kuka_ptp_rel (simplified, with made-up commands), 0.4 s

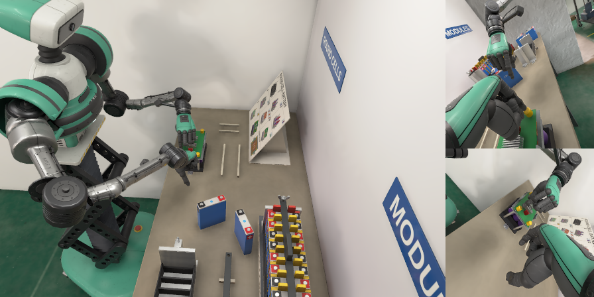R joints 70 54 -87 109 92 -45 -55, 428 -82 932, 25 3 -97, -12 99 0, 39, tips 15 9 124, 15 84 126, 6 44 74, -10 40 66, -22 39 60. L joints 3 16 -4 112 68 -85 -55, 379 84 919, 0 -34 -94, -25 91 -33, 0, tips 21 -44 80, 18 -47 124, 6 -44 74, -10 -41 66, -22 -39 60. Torso joints 337. Base. Camera 594 -916 1785, -4 76 -65, 100 6 1

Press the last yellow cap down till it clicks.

R: PTP_REL {A1 -0.01, A2 -0.08, A3 0.01, A4 -0.15, A5 0.08, A6 -0.03, A7 -0.09}
R: GRIP(39.5)
L: PTP_REL {A1 0.36, A2 0.00, A3 -0.26, A4 -0.79, A5 0.18, A6 -0.06, A7 -0.61}
